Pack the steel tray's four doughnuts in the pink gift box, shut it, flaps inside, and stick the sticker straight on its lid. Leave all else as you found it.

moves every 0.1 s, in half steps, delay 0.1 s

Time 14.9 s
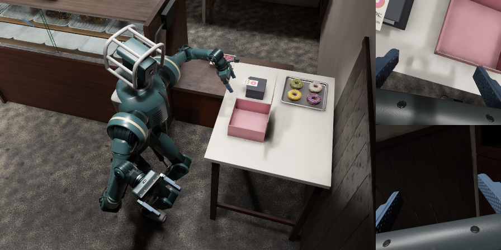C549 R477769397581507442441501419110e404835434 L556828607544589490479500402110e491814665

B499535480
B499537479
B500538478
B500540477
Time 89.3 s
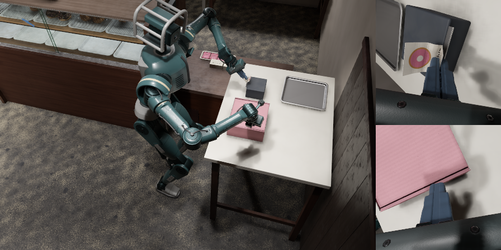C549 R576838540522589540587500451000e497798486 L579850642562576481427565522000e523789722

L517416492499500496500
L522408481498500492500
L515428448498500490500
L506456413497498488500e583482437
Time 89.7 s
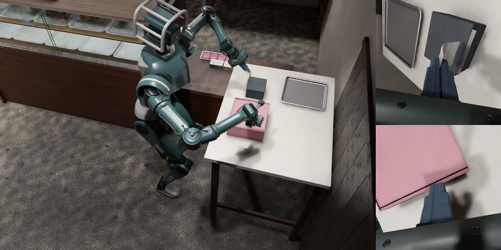C549 R576838540522589540587500451000e497798486 L582831639564574481429567521000e526785720

L497482392495498487500e597482416
L494496387495500487500
L492504385496500489500
L494506387496500491500
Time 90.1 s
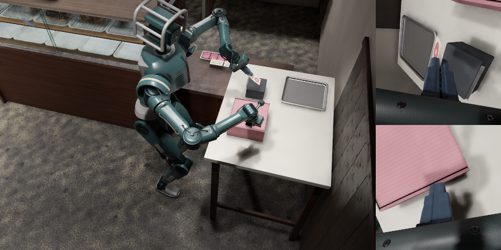C549 R576838540522589540587500451000e497798486 L582827620570568479434573520000e541782706

L498506384496500491500
L500506385496500491500e551508375
L504508387498500490500e540506379
L507506390498500492500
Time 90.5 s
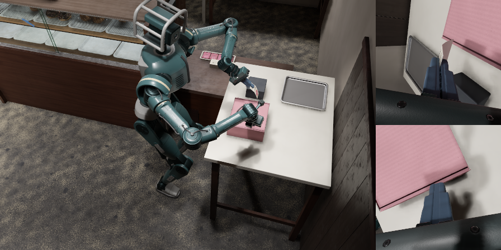C549 R576838540522589539587500451000e497798486 L582829593575562478440578517000e558785675

L506508396497500495500
L506506405497500495500
L506504431499500494500
L503502458
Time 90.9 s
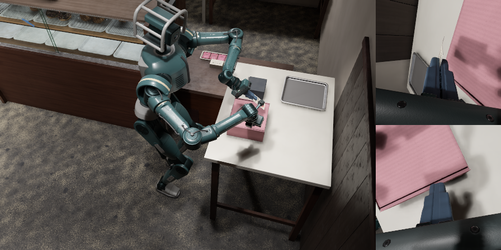C549 R576838540522589540587500451000e497798486 L584830575578559478443581516000e560787659

L502502481
hold
L500500500
hold
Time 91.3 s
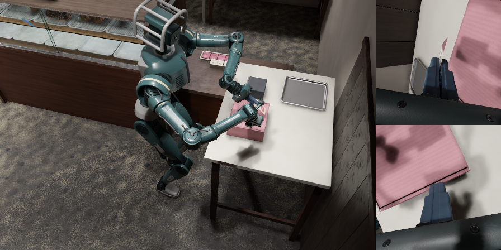C549 R576838540522589540587500451000e497798486 L585831569579557478445582516000e560788653

hold
R502502510500498500500 L497510503
R507504521 L491520506
R514506544500496498500 L482532510
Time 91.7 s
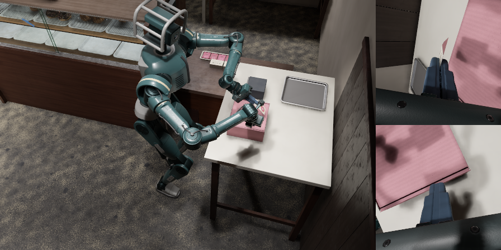C549 R576838541522589540588500452000e497798486 L584831569579557478445582516000e560788653

R520508563500494498500 L474538512
R525510579500494498500 L468538513
R528510584500494498500 L466534511
R529512588500492498500 L467534509
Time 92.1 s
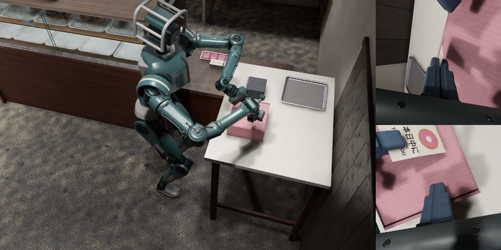C549 R580840553521589540589499455000e504799493 L579838571579557478445582516000e560792653

R526518584500492498500 L469536509e500502490
R519532561500494498500 L475542507e501492485
R511544532 L480540504e499502486
R504544511 L486532503e497508486
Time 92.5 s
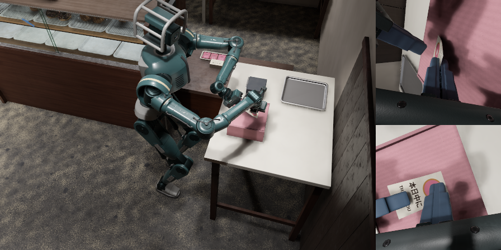C549 R585844569520589541591498460000e513801504 L573846573579557478445582516000e560793651

R501536504 L492522502e500496492
R500524500 L498512500
R500514498 L500502500500500500514
L498498500
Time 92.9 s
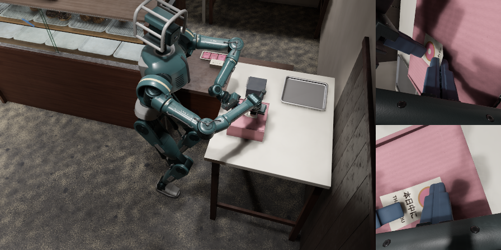C549 R586851571520589541591498460000e513804506 L571851573579557478445582516000e559794649

L498494500
R500510500 L496490501
L493490504
L481492506e501486494
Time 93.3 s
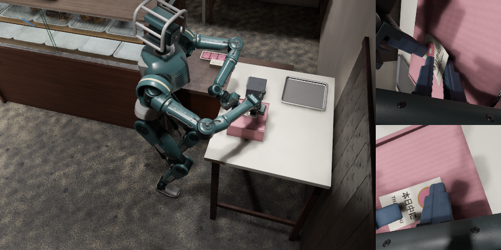C549 R586851571521589541591497460000e513804505 L570849574579557478445582516014e559793649

L468492511e500468482
L450486517501500504500e500452473
Re500504502 L437480522502500510500e497452478
L426482528503500514500e495450477
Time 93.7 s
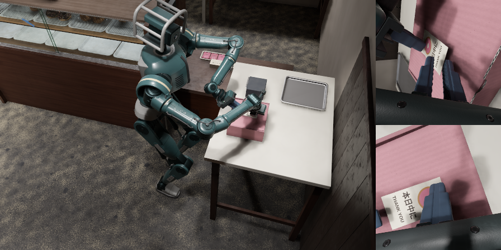C549 R586851571521589541591497460000e513804505 L564847576579558478445582516014e559787646

L421490531506500517500e493466475
L425508530506500519500e493474475
L436526528506500517500e495496478
L455552520504500511500e497522476
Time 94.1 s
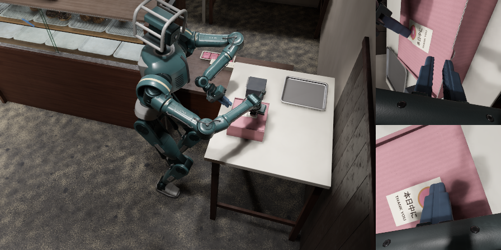C549 R586851571521589541591497460000e513805505 L548845582572567479436574518014e558780641

L476572511e497546476
Re500502502 L498578502e496548482
L516570497
L527544492
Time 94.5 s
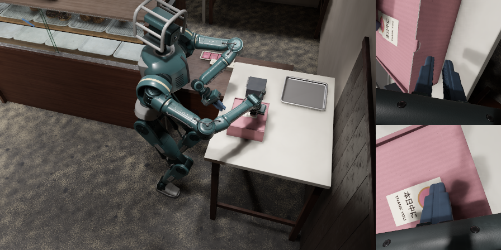C549 R586851571521589541591497460000e513805505 L542858584568570481432571520014e558787637

L530518489
L527502492
L520498496
hold
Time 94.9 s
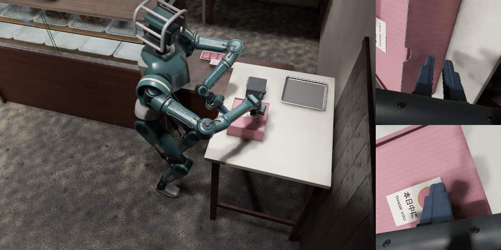C549 R586851571521589541591497460000e513804505 L547864583568570481432571520014e558789638

L504500499
hold
hold
R498498500
R494488501
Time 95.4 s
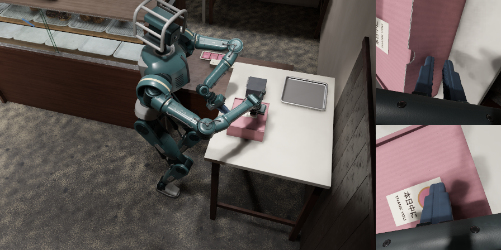C549 R586851571521589541591497460000e513804505 L548864583568570481432571520014e558788639

R485488505
R475494507
R481510506
R492518502
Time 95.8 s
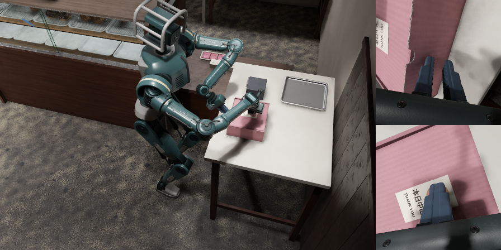C549 R582850572521589541591498460000e512804504 L548864583568571481432571520014e558788639

R500514500
R500506500
R498496500
R494488501
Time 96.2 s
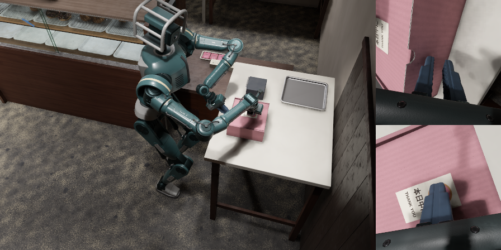C549 R582851572521589541591498460000e511805503 L548864583568570481432571520014e558788639

R485488505
R475496507
R481510506
R492518502
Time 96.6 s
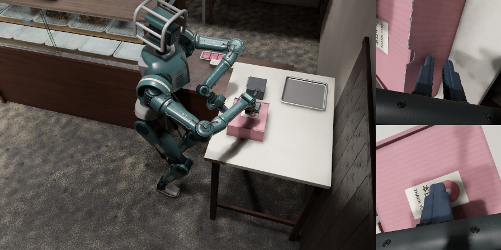C549 R578850573521589541591497460000e511804502 L548864583568571481432571520014e558788639

R498514500
R498510500
R493508504
R483506506
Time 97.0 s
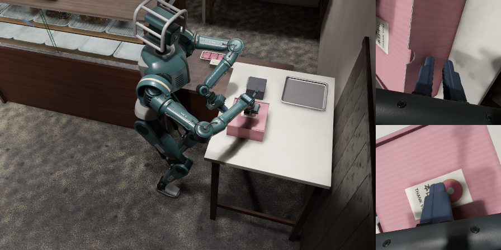C549 R578851573521589541591497460000e510805501 L548864583568571481432571520014e558788639

R473506508
R469506509
R468506511
R468506511
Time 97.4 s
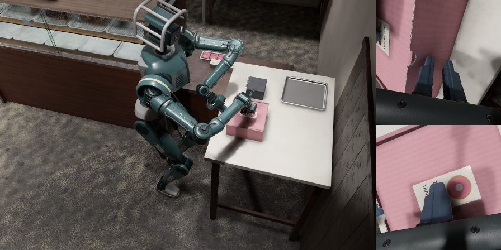C549 R573852574521589541591497459000e508805499 L548864583568571481432571520014e558788639

R473506510
R479502507 L502498500
R487482505 L499484506
R493458497500500502540 L497466517
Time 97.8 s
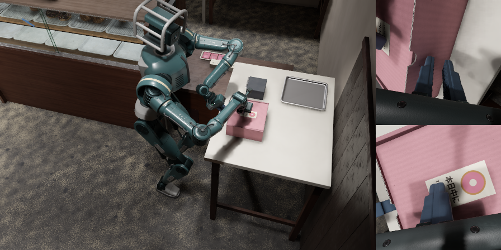C549 R568852576521589541591497460000e507806498 L548863583568571481432571520014e558788639

R493440475500510500540e491462477 L496438531
R482440446500520502540 L501420545500500502500
R473450420498530502540 L530426555502500508500
R467460405498536502540 L562446562505500513540
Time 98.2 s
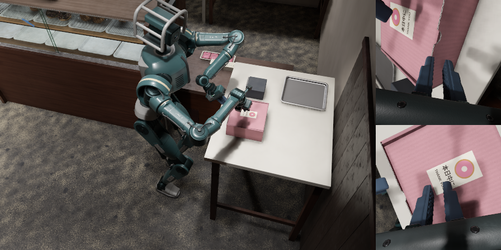C549 R564839566525589538586498448025e501798490 L550848592566572481431569520014e559776652

R466464397499540504540 L581460564506500517540e482440647
R463464395499540504540 L583464564506500517540e468452638
R464466399499538504540 L585464564506500517540e459466625
R468470407499536504540 L587466563506500517540e456478608
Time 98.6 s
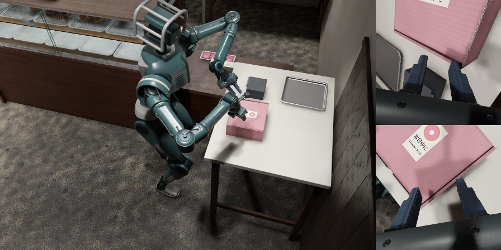C549 R557832545532590529567499426061e486794478 L567840605557581484422559522041e553766681

R477476431500528502540 L587466561506500517540
R484486454500518502540 L580468559505500515540
R493494479 L563474548504500511540
L542482532504500507540
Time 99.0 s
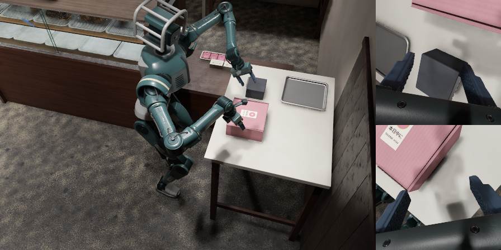C549 R554828534535590524556500417092e478792474 L581834616548587486416550523072e547764694

R500502500 L522492516503500503533
hold
hold
R500500500 L500500500500500500500
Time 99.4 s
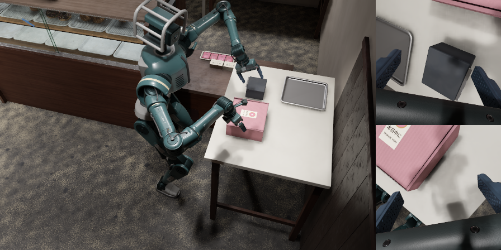C549 R553828534535591524556500417110e477792474 L585833619545588487415547524108e544764698

hold
hold
hold
hold
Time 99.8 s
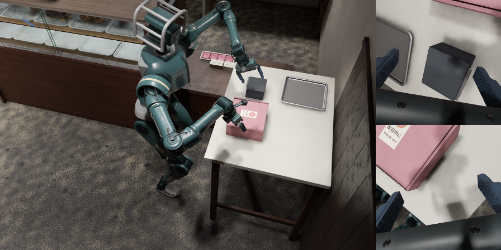C549 R553828534535591524556500417110e477792474 L585833619545588487415547524110e544764698

hold
hold
hold
hold
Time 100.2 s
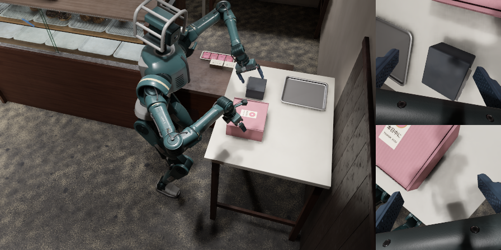C549 R553828534535591524556500417110e477792474 L585833619545588487415547524110e544764698

done
